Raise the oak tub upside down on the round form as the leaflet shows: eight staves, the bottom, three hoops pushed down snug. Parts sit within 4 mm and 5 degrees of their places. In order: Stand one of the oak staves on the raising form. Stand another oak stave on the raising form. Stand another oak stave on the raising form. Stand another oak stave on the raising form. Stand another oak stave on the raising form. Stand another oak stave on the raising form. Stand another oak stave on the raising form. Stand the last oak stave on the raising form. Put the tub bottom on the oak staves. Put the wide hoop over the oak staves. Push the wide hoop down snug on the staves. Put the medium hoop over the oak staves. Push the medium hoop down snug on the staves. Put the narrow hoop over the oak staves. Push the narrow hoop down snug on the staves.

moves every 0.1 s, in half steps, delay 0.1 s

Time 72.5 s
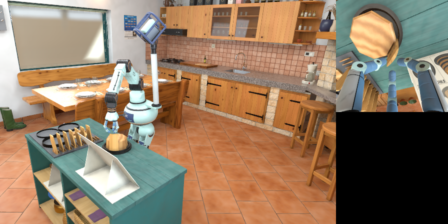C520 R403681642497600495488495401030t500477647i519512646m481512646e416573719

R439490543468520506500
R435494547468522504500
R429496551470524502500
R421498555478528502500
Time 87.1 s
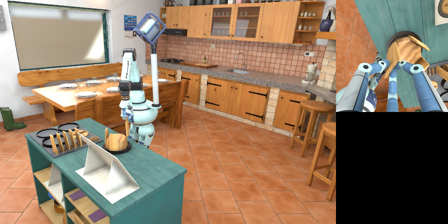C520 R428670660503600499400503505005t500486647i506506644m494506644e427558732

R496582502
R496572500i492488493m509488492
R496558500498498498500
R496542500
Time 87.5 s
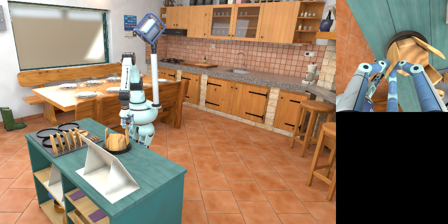C520 R428686660503600499400503505005t500486647i506506644m494506644e426565725

R496528500498500498500
R498520500
R498512502
R498506502
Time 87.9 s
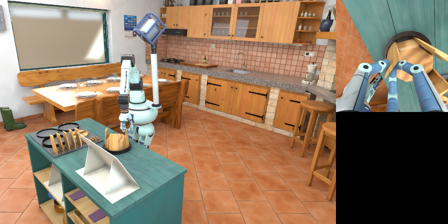C520 R427691660504600499400504505005t500486647i506506644m494506644e425567723

R500502500
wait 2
Rt500514493i493492495m507492495
Rt500505498i498497499m502497499
Rt500499500i501500500m499500500
Rt500497500i503501500m497501500
Rt500496500i504502500m496502500
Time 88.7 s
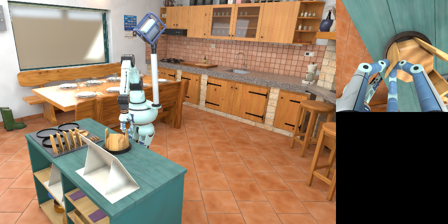C520 R427691660504600498400504504008t500484647i507507644m493507645e425567723

Rt500497499
hold
Ri503501501m496501501
R500498500t500496500i508503502m491503502
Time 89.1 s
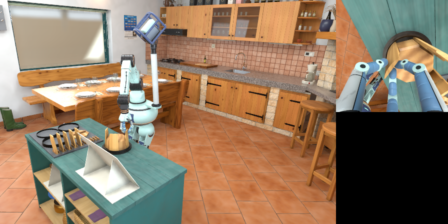C520 R427691660504600498400504504015t500481646i511508644m490508645e425567723

R500490500i508503502
R498480500i507503501m493503501
R488468502496498500500i504501501
R474460502492494502500
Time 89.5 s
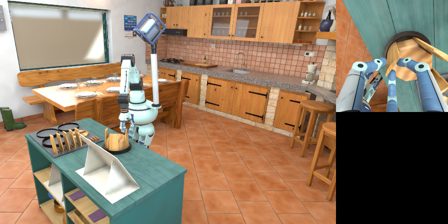C520 R427688660504600498400504504028t500477647i518511646m481511646e424565725

R446468503484486508500
R418482505478480512500
R402492505474476514500
R390496505470474516500
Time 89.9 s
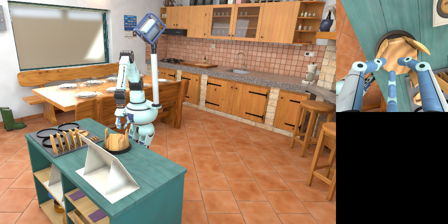C520 R412682660499599484400498492030t500477647i520511647m480512646e419559733

R388500505476474518500
R384500505484472520500
R382500503494472522500
R382500503502474522500
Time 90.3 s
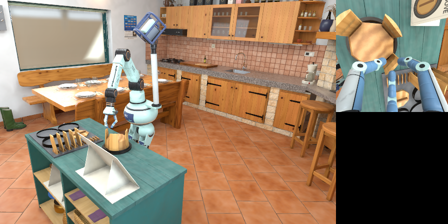C520 R387682661492595469405483473030t500477647i520511647m480512646e409558736

R380500503506472520500
R382498503508472518500
R380498503510474520500
R384500503510474520500
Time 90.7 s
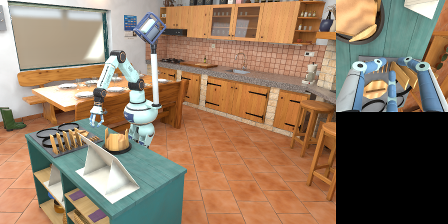C520 R361681661484594470417471453030t500477647i520511647m480512646e399563736

R388500503510474518500
R396498501510478516500
R420498501508482514500
R450500501506488510500
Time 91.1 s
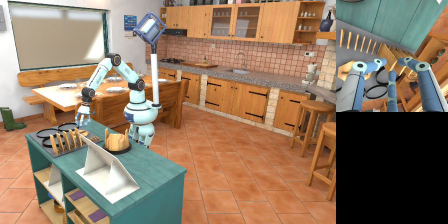C520 R337681662478594474431466436030t500477647i520511647m480512646e390569734

R476500500
hold
R500500500
hold
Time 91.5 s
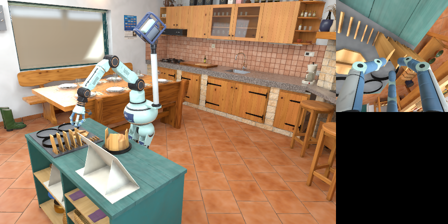C520 R332681662476594475434465433030t500477647i520511647m480512646e389571734

R500502500
R500510500
R500522500t500506500i495497500m504497500
R502536500t500512500i490494500m510494500
R502544500t500512500i490494500
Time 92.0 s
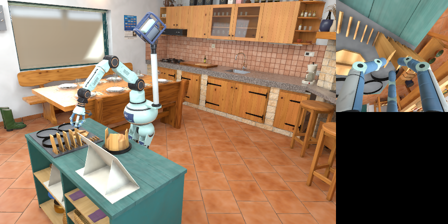C520 R332684662476594475434465433026t500480647i518510647m482511646e388573733

R500540500t500502499i497498499m502499499
R500528500t500505497i493495496m506495496
R500518500
hold
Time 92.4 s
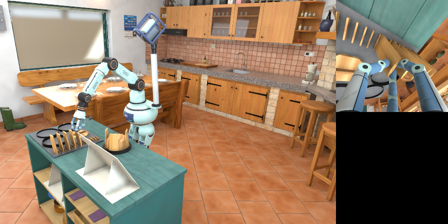C520 R332691662476594475434465433013t500486646i511509646m488509646e386576731

hold
hold
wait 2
R506502506
R514496514
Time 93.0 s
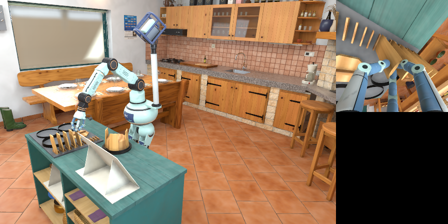C520 R333691663476594475434465433012t500486646i510509646m489509645e387575731

R526488526
R536478534
R542468536
R548462537500500498500t500508497i495495497m505496498
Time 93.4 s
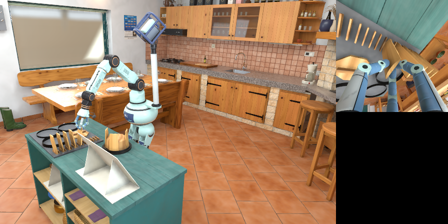C520 R339688668475594475434465433009t500485647i508507645m490507645e390570734

R566464535502500494500t500509496i495494496m505496497
R586470539504498492500t500510496i494494496m506495497
R599480545504492492500t500511495i494493496
R609486551506484492500t500512494i493493495m506494496
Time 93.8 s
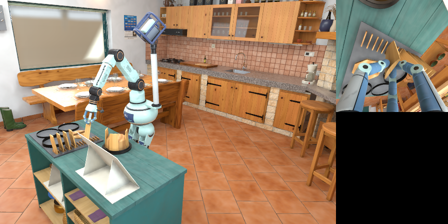C520 R354681677479595475434468432007t500485647i507507644m492507644e398559741

R613492557508474494500t500513494i492492495m507493495
R611494561508466496500
R607496561510462496500t500514493i491491494m508492494
R605496555510460496500t500515492i491490493m509491493
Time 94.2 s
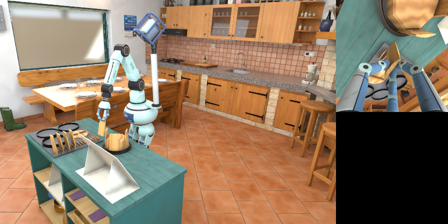C520 R382679691488597477452474416006t500486647i506507644m493506644e410548752

R600498529514458496500t500516491i490489492m510490492
R590498497520460494500
R577500457526462492500
R563500431530464492500
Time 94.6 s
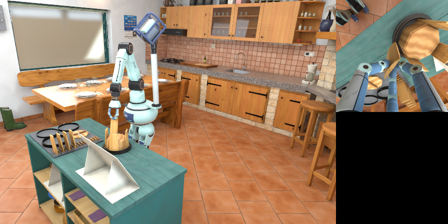C520 R402679692496599488479488403005t500486647i505506644m493506643e417548750

R547500437524472494500
R531500456516480496500
R514500482
hold
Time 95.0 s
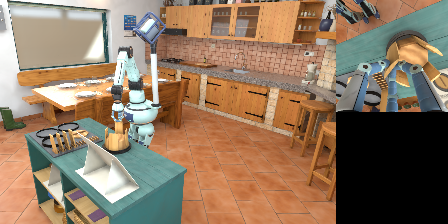C520 R409679682499600501494501400005t500486647i505506644m493506643e419553740

R500500500500500498500i491488492m509490493
R500500498
hold
R500502500
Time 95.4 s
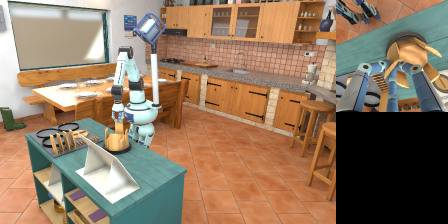C520 R409679682500600502494502400005t500486647i505506644m493506643e418553740

R500514496500498500500
R498528492500496500500t500517491i492488493
R498536490502494500500
R500538492
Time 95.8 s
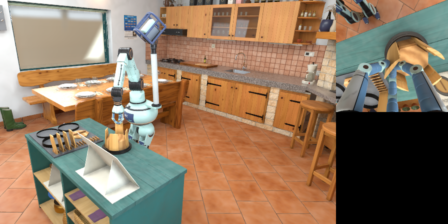C520 R409683681500600502496502400005t500486647i506506644m493506643e418555738

R500532494502498500500i492487493m508489494
R500524496
R500518498
R500512498
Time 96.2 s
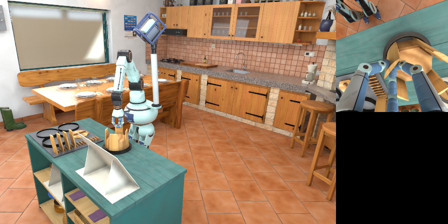C520 R409690680500600503498503400005t500486647i506506644m493506644e417560732

hold
R500502500
Rt500518490i493487493
hold
Rt500514493i495490495m506493496
Rt500505498i498497499m502497499
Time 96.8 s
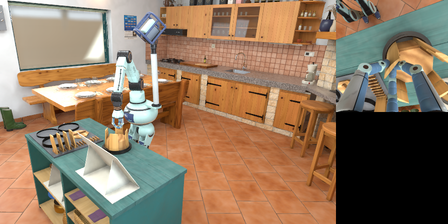C520 R409691679500600503498503400006t500485647i506506645m493506644e417561731

Rt500499500i501501500m499500500
Rt500497500i503502500m497501500
Rt500496500i504502500m496502500
Rt500497499
hold
Ri504501501m497501501
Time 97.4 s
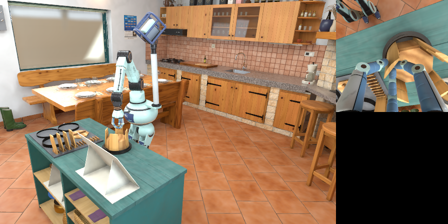C520 R409691679500600503498503400015t500481647i510508645m489508644e417561731

R500498500t500496500i508503501m493503501
R500490500i509503501m493503501
R498480500m494503501
R492466498498502500500i504501501m496502501
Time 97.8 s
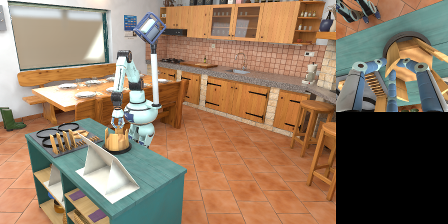C520 R409689679500600503498503400027t500477647i518511646m483511645e417559732

R478460494494506502500
R454466487484512506500
R434476483476516508500m499500501
R420484479472520508500i501500500
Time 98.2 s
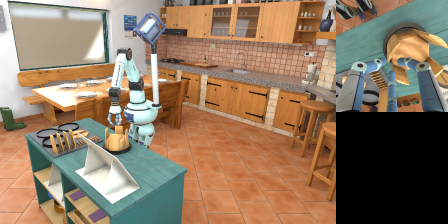C520 R402682677497600495491495401030t500477647i520511646m481512646e416556737

R410490475468524508500
R404492473470524508500
R400492471474524506500
R396496469482526504500
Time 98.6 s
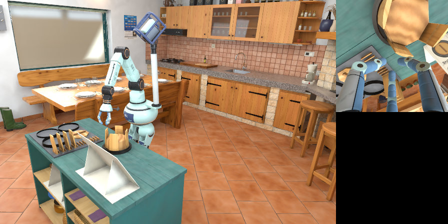C520 R379679670489595472473470408031t500477647i520511646m480512647e408555742

R392498467492528502500
R388498465496528502500
R386498465496528502500
R388500465498530500500
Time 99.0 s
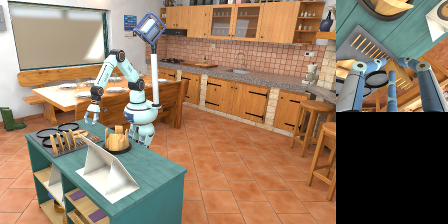C520 R354679663483594471455466418031t500477647i520511646m480512647e398562737

R390504465498530500500
R394508467496526502500
R402510471496524502500
R424510477498520502500
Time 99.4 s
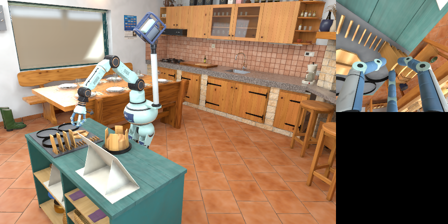C520 R330680656477594474438465429031t500477647i520511646m480512647e388574731

R454508483498512502500
R478504492498506502500
R492500498
hold
